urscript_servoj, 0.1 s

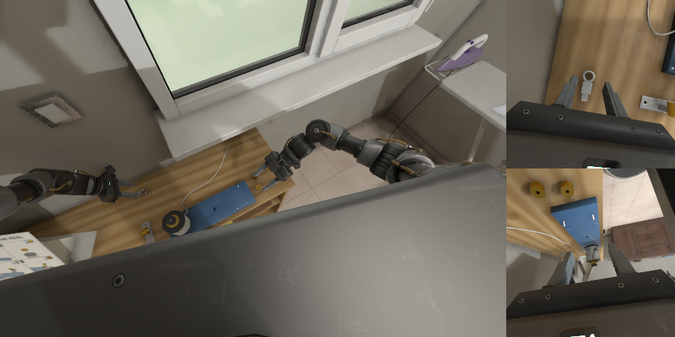R joints 30 34 -54 88 -66 2 11, 387 -116 147, -19 72 -66, -96 -27 -3, 60. L joints 59 45 -114 53 -23 30 -143, 511 429 66, 12 -45 -89, -96 -27 1, 45. Torso joints 915. Base. Camera 111 -15 850, 43 -10 -90, -24 -97 0
servoj([0.5306, 0.5975, -0.9350, 1.5296, -1.1582, 0.0307, 0.1941]) # right
rq_move(116) # right
servoj([1.0222, 0.7882, -1.9945, 0.9200, -0.4047, 0.5276, -2.4955]) # left
rq_move(151) # left
set_torso([0.915])
set_base([0.000, 0.000, 0.0000])

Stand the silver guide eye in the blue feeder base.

servoj([0.5377, 0.5924, -0.9359, 1.5118, -1.1721, 0.0436, 0.2114]) # right
servoj([1.0213, 0.7866, -1.9948, 0.9159, -0.4043, 0.5299, -2.4953]) # left
set_base([0.000, 0.000, -0.0002])
